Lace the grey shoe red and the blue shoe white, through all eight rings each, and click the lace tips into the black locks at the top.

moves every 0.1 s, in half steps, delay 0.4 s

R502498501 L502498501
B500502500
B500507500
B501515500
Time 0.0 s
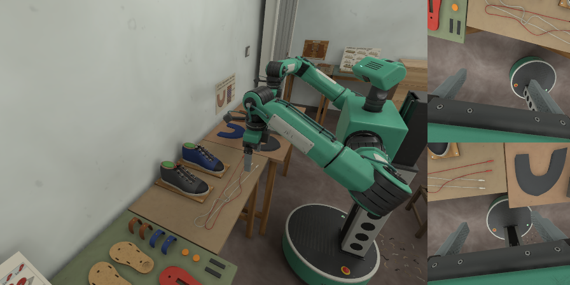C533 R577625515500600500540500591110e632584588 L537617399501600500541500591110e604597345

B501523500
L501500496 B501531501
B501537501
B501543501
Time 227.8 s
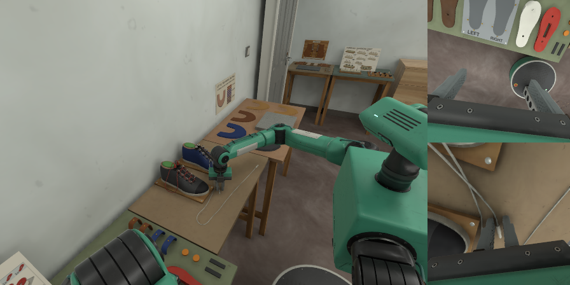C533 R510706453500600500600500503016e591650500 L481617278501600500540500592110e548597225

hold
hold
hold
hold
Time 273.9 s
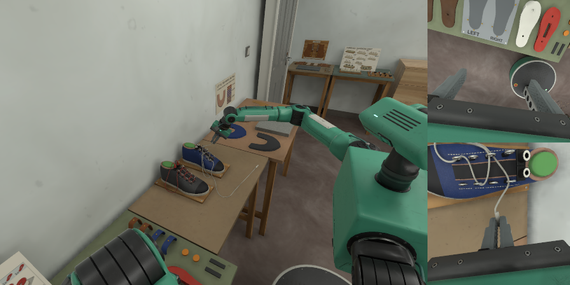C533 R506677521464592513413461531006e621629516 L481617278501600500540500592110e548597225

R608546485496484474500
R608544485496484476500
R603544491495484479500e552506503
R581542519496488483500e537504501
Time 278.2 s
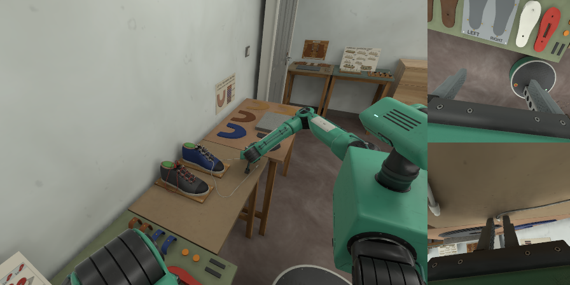C533 R556703521507562578400500509016e630637518 L481617278501600500540500592110e548597225

hold
hold
hold
R502498501500500500485
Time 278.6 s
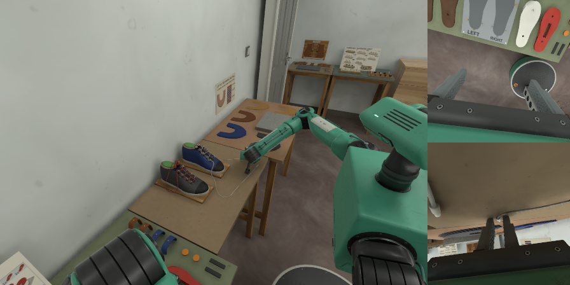C533 R556703521507562578400500509016e630637518 L481617278501600500540500592110e548597225

hold
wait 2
R502496500498500500500
R502480500490500500500
R502460500478502501500
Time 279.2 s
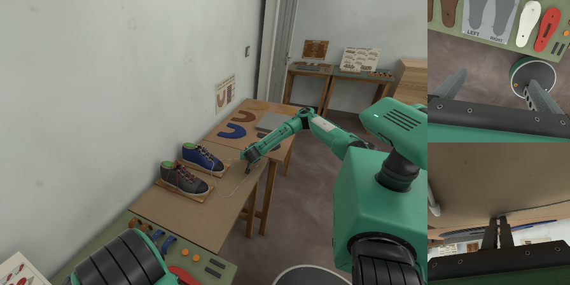C533 R556703522507562578400500509006e630637518 L481617278501600500540500592110e548597225

R508444498468506504500
R516438492463512507500
R533442477462530512500
R550450463465550515500
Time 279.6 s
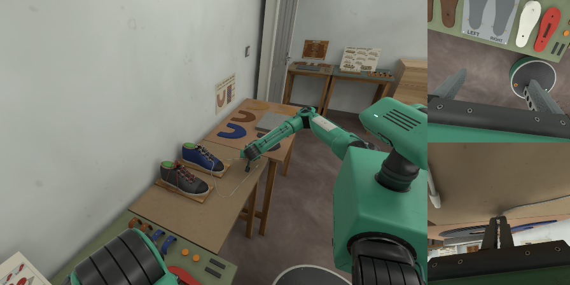C533 R556699522507568573400500510006e633635519 L481617278501600500540500592110e548597225

R559460456468560514500
R561466456470564514500e541492500
R554468460471566516500e543492499
R535464467473562515500e537492499
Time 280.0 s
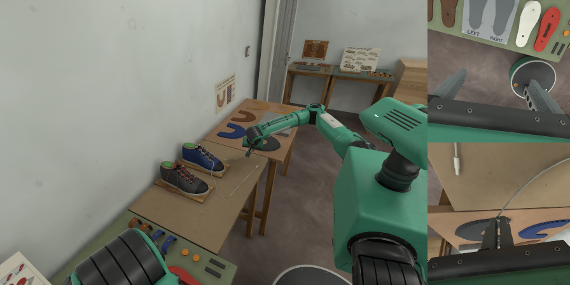C533 R563687517513586550405497531006e643631520 L481617278501600500540500592110e548597225

R492458485477552516500
R447452503482544519500
R417450515484536520500
R404450522489532521500
